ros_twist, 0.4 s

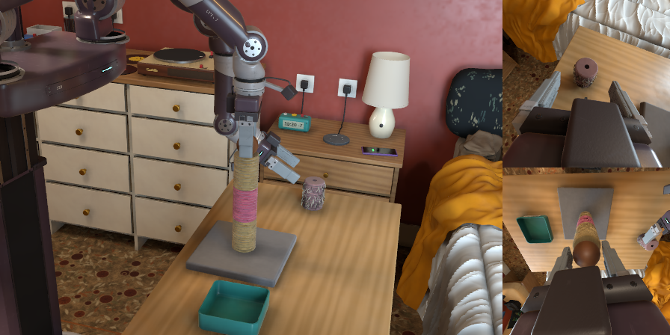R 514 61 280, 1 1 -100, -28 96 0, 58. L 534 351 110, 78 26 -57, 32 -95 0, 94. Base. Camera 963 -1058 776, -33 85 -41, 92 38 4

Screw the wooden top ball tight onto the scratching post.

right_twist: {linear: {x: -0.001, y: 0.000, z: 0.000}, angular: {x: 0.00, y: 0.00, z: 0.01}}
right_gripper: {position: 0.007}
left_twist: {linear: {x: 0.000, y: 0.000, z: 0.000}, angular: {x: 0.00, y: 0.00, z: 0.00}}
left_gripper: {position: 0.094}
cmd_vel: {linear: {x: 0.000, y: 0.000}, angular: {z: 0.000}}
